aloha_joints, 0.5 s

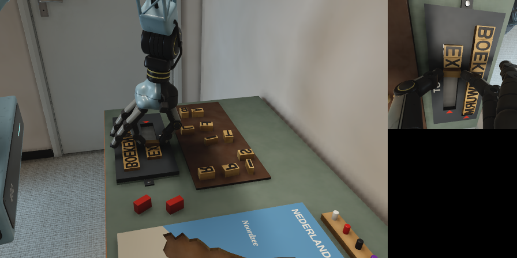R joints -10 39 26 123 -23 30 -119, 477 281 41, -14 1 -99, -98 14 14, 36, tips 0 -31 176, 30 106 171, 0 28 178, -30 105 171. Torso joints 495. Camera 285 -516 536, 32 81 -50, 93 -37 1
[-0.169, 0.673, 0.454, 2.147, -0.404, 0.526, -2.085, 0.24, 0.000, -0.031, 0.176, 0.030, 0.106, 0.171, 0.000, 0.028, 0.178, -0.030, 0.105, 0.171, 0.495]

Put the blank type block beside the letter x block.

[-0.249, 0.644, 0.378, 2.195, -0.463, 0.440, -2.007, 0.14, 0.000, -0.028, 0.175, 0.030, 0.105, 0.171, 0.000, 0.022, 0.177, -0.030, 0.105, 0.171, 0.495]
